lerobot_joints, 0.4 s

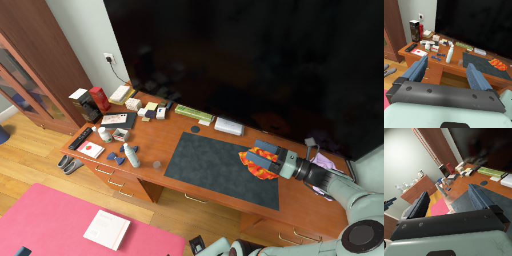R joints 37 -21 -36 131 69 87 67, 186 -366 340, 89 44 -12, 37 -85 -39, 94. L joints 14 -16 -39 121 63 79 56, 251 343 336, 75 -62 -23, -62 -78 5, 94. Torso joints 285. Camera 24 -36 804, 57 -30 -76, -47 -88 0
{"right_j1.pos": 36.6, "right_j2.pos": -20.7, "right_j3.pos": -36.4, "right_j4.pos": 131.5, "right_j5.pos": 68.8, "right_j6.pos": 87.2, "right_j7.pos": 67.4, "right_grip.pos": 100, "left_j1.pos": 14.5, "left_j2.pos": -16.4, "left_j3.pos": -39.2, "left_j4.pos": 121.1, "left_j5.pos": 62.7, "left_j6.pos": 78.5, "left_j7.pos": 56.2, "left_grip.pos": 100, "t1.pos": 284.8}

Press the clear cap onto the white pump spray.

{"right_j1.pos": 36.6, "right_j2.pos": -20.6, "right_j3.pos": -36.4, "right_j4.pos": 131.5, "right_j5.pos": 68.8, "right_j6.pos": 87.2, "right_j7.pos": 67.3, "right_grip.pos": 100, "left_j1.pos": 10.3, "left_j2.pos": -6.1, "left_j3.pos": -25.7, "left_j4.pos": 121.7, "left_j5.pos": 60.0, "left_j6.pos": 53.8, "left_j7.pos": 65.7, "left_grip.pos": 100, "t1.pos": 284.8}
